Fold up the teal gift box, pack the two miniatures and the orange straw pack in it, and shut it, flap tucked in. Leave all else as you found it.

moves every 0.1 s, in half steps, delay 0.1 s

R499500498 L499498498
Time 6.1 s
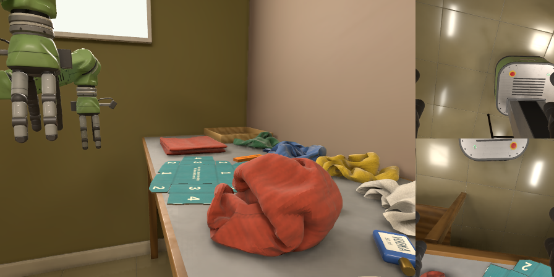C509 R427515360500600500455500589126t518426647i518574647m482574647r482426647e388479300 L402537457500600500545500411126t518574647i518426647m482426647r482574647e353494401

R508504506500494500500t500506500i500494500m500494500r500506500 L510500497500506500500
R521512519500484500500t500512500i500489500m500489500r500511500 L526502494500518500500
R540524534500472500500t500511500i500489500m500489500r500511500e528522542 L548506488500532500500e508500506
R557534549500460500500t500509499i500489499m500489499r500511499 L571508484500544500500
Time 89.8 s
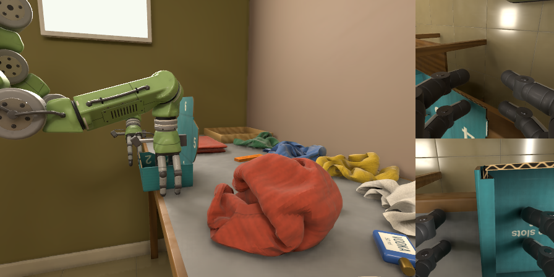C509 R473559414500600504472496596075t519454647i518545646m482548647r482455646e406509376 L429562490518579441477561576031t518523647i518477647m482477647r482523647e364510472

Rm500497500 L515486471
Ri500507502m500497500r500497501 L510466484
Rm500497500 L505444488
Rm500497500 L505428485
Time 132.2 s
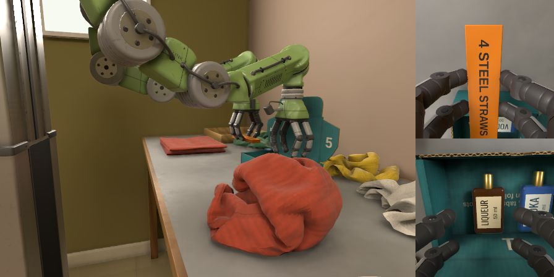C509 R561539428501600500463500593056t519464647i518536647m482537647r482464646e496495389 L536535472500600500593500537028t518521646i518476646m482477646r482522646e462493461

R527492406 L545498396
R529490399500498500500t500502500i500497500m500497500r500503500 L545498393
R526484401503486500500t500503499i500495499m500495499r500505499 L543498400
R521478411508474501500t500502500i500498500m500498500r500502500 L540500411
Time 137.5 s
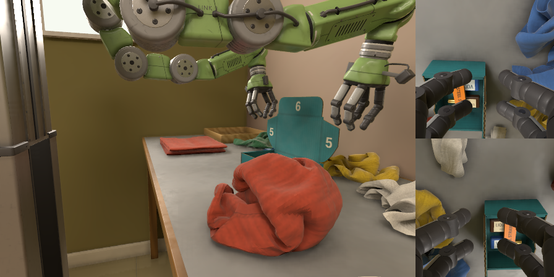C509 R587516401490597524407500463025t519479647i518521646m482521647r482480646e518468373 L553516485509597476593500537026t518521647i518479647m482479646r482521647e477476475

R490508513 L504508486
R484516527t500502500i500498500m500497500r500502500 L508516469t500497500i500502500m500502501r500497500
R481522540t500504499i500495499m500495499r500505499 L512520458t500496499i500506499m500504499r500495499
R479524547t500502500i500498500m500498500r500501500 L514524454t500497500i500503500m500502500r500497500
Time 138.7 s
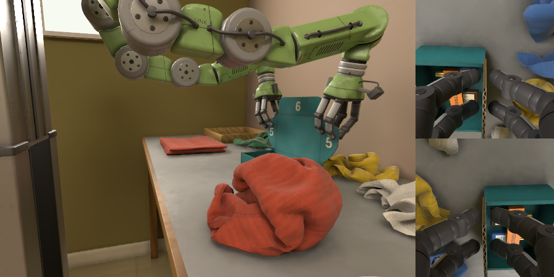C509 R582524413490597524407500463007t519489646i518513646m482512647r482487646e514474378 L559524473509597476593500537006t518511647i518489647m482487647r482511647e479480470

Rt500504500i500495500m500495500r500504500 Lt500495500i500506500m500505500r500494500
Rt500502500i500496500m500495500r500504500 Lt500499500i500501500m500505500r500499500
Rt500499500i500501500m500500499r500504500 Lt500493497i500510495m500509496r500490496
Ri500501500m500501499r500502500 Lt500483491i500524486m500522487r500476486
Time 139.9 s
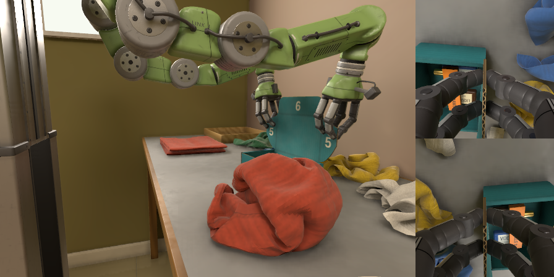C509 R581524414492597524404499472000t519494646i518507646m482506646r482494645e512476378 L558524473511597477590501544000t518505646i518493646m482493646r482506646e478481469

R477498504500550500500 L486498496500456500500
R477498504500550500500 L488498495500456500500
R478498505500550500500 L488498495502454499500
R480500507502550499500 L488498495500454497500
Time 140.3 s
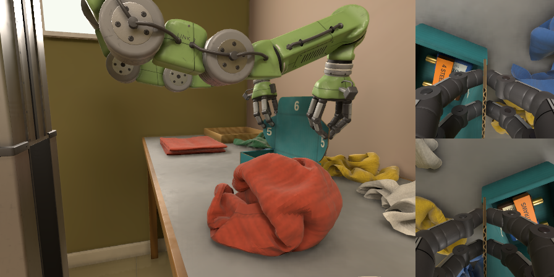C509 R578524414501597525400500506000t519494646i518507646m482506646r482494645e505484377 L556524473517597481572501569000t518506646i518493646m482493646r482506646e473484467

R478500508503548497500 L489500493499456496500
R477500509503550497500 L489500493499456496500
R477500509503550497500 L488498492500456494500
R477500509503550495500 L489500491500456494500
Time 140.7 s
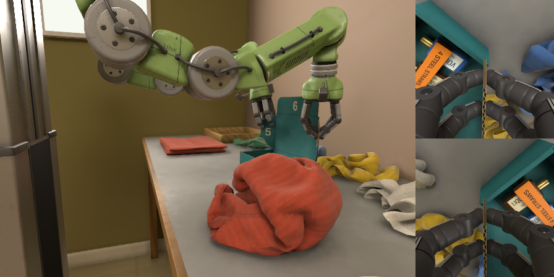C509 R574524416512596524409501542000t519494646i518507646m482506646r482494645e498491377 L554524472524596488546499589000t518506646i518493646m482493646r482506646e467487465

R477500509503550495500 L489500491500456494500
R478502511505550496500 L489500491499454493500
R478502511508548494500 L489502491499456490500
R476504512509548492500 L489504491498456488500
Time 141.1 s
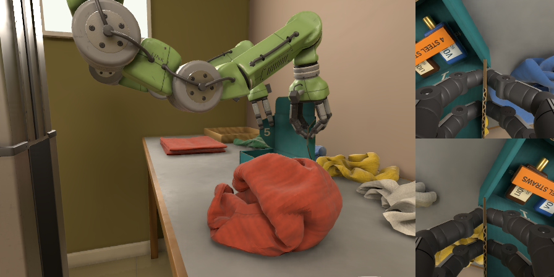C509 R570524418524595519430503572000t519494646i518507646m482506646r482494645e490497378 L553524470531595498514497599000t518506646i518493646m482493646r482506646e461490461

R478504514508548491500 L489504491497456487500
R479504513509548489500 L488504489498458486500
R479504510509548489500 L490504488498458486500
R480506507511544488500 L488504486497458484500
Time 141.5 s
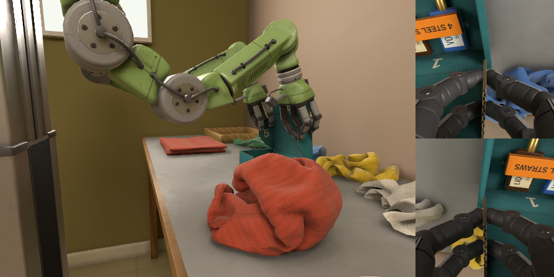C509 R566525420536592515459501591000t519494646i518507646m482506646r482494645e482503379 L551525469538592508482499598000t518506646i518493646m482493646r482505646e455494458

R476512502513532478500e480512498 L480512486501466473500e449540486
R471520496514520467500e419548464 L471520485506478464500e459532493
R464526491516510457500 L466526487511492457500
R463530487515502453500 L463530490515500453500
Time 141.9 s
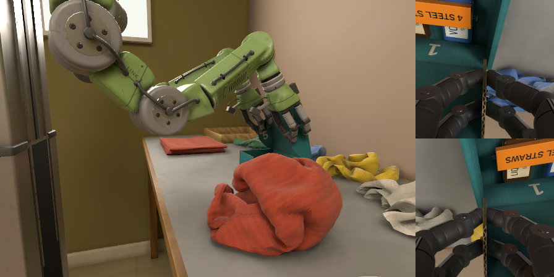C509 R562527421553584512482497598000t519494646i518507646m482506646r482494645e471510376 L548528466550584519459504591000t518506646i518493646m482493646r482505646e444501455

R468532488512496453500i500466477m500464476r500533478 L465532493516504454500
R474536488511494454500 L472536495518506456500
R480538488508494454500 L475538498521506456500i500536475m500535476r500466476
R481538490505492454500 L479538500522508458500
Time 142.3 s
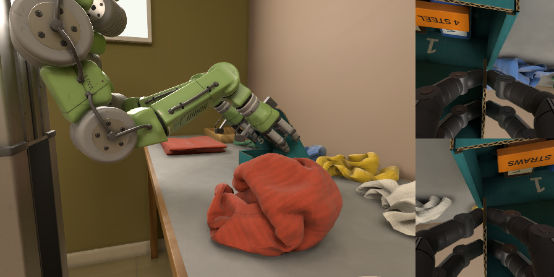C509 R556533419577561520480494598000t519494646i518507646m482506646r482494645e450518362 L542533464575561526463506593000t518506646i518493646m482493646r482505646e420510455

R484532490503492461500 L482532500520510465500
R488526492502492469500 L484526500516508473500
R492516494500496482500 L492516499
L497508500503502495500
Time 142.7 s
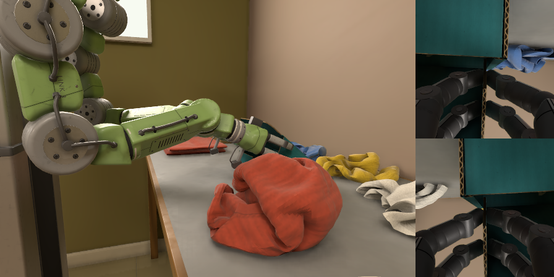C509 R553539418589537526473498596000t519494646i518507646m482506646r482494645e438519352 L539539464589536528469502595000t518506646i518493646m482493646r482505646e407513457

R500500500502500499500
hold
hold
hold
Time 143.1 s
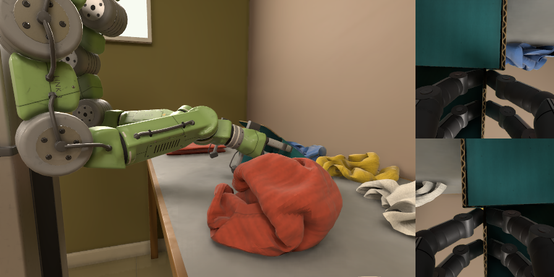C509 R553540418590534527472499596000t519494646i518507646m482506646r482494646e437519351 L539540464590534527470501596000t518506646i518493646m482493646r482505646e406514457

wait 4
Rt500513494i500481491m500480490r500518491
R497498500t499500500i500499500m500499500r500501500
R496496498t500499500i500501500m500501500r500499500
Rt500499499i500501499m500501499r500499499
R496496498t500499499i500502499m500501499r500499499
R493496498500498500500t500499499i500503499m500502499r500498499
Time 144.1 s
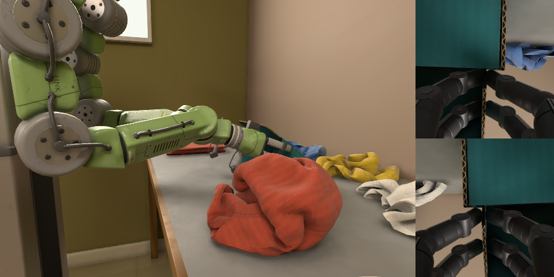C509 R552540417590534527472499596001t518491646i518508646m482509647r482492646e437519351 L539540464590534528470501595000t518506646i518493646m482493646r482505646e406514457

R480486496t500492500i500509501m500509500r500491500
R468476490t500488500i500510501m500511500r500490501
R463472481r500491501
R469474473t500496500i500505500
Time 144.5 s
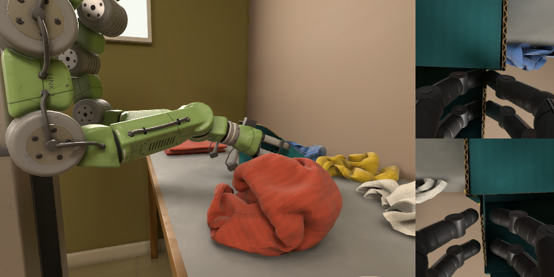C509 R549537416590535527471499596015t518484646i518515646m482515646r482485646e434518349 L539540464590534527470501596000t518506646i518493646m482493646r482505646e406514457

R488484455
R506492439i500501500
R511486438498502507500
R504476452495502515500
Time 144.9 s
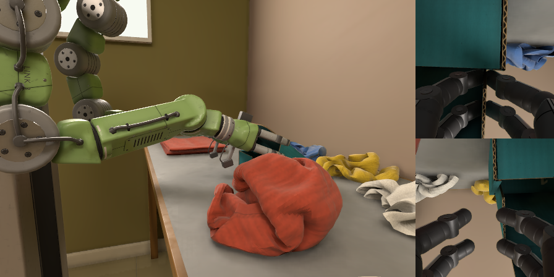C509 R546533407590535528471499596024t518480646i518520646m482520646r482481647e427516345 L539540464590534527470501596000t518506646i518493646m482493646r482505646e406514457

R495466475490500525500
R488456495488498532500
R484452506487498537500
R481454511487500537500
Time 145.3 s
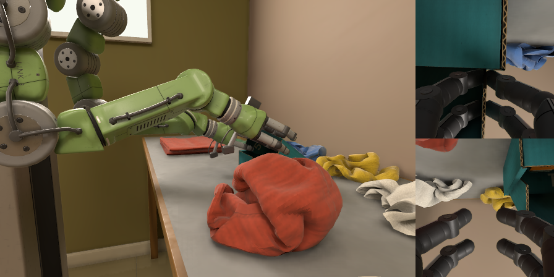C509 R545527401583550525471500596024t518480646i518520646m482520646r482480647e428515349 L539540464590534528470501595000t518506646i518493646m482493646r482505646e406514457

R481458521487500537500
R482464528488500539500
R484470540488500539500
R485476550488500539500
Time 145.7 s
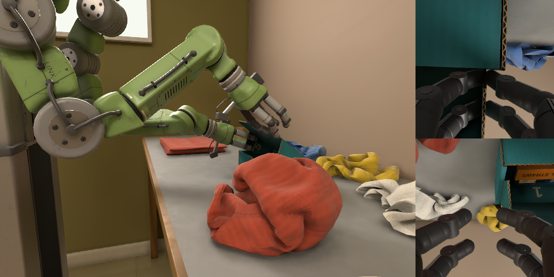C509 R541519404566573520470500596024t518480646i518520646m482520646r482480647e443513358 L539540464590534528470501595000t518506646i518493646m482493646r482505646e406514457

R484482561488502539500
R479488571489502536500
R475500585492500528500
R471510593494500521500
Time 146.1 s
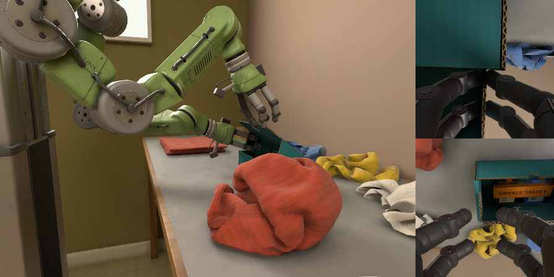C509 R537516417544589512471501596024t518480646i518520646m482520646r482480647e460505370 L539540464590534528470501595000t518506646i518493646m482493646r482505646e406514457

R475514579496500514500
R481512558499500508500
R489506530
Li500535476m500535475r500466477
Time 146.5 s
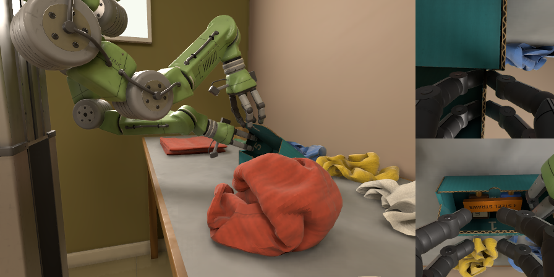C509 R532518433534594509471501596024t518480646i518520646m482520646r482480647e466501380 L539540464590534527470501595000t518506646i518493646m482493646r482505646e406514457

hold
R499500496
hold
hold
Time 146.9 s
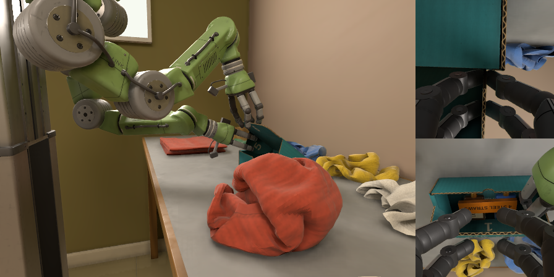C509 R531519434533594510471500596024t518480646i518520646m482520646r482480647e466501380 L539540464590534528470501595000t518506646i518493646m482493646r482505646e406514457

R499500498
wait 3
L496498498t500487493i500520490m500520489r500481490
Lt500500499i500501500m500501500r500499500
L496498498500498500500t500501500i500499500m500499500r500501500
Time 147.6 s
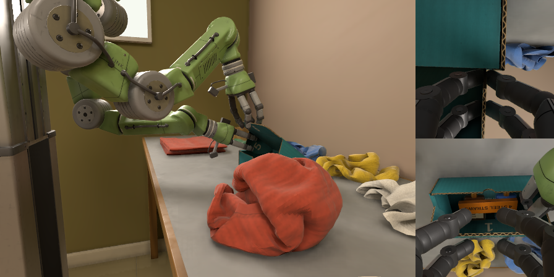C509 R531519434533594510471500596024t518480646i518520646m482520646r482480647e466501380 L539540464590534528470501595000t518506646i518493646m482493646r482506646e406514457

L496498498t500501500i500498500m500499500r500501500
L496496495t500501499i500498499m500499499r500501499
L493496495t500501499i500497499m500498499r500502499
L481486493t500508499i500492500m500492499r500510499
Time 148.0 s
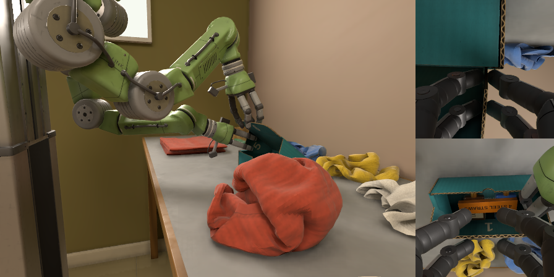C509 R531519434533594510471500596024t518480646i518520646m482520646r482480647e466501380 L538540464590534528469501595002t518509646i518491646m482490646r482508647e406514457

L468476490t500513500i500489500m500489500r500513500
Rr500499500 L461472491t500510501i500491501m500492501r500510501
L462474501t500504501
L467482526
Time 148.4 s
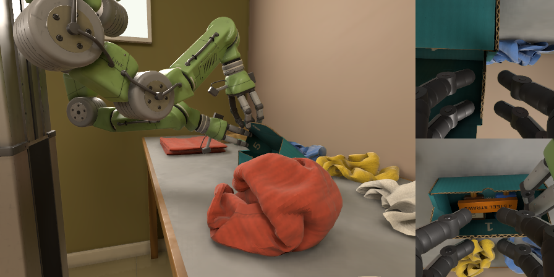C509 R531519434533594510471500596024t518480646i518520646m482520646r482480646e466501380 L531535462590534528470501595023t518521646i518481646m482481646r482519646e401512459

L473492549
R499500498 L484496558498500504500
R497502497 L498492557498500510500
R490514495 L522490547496500520500
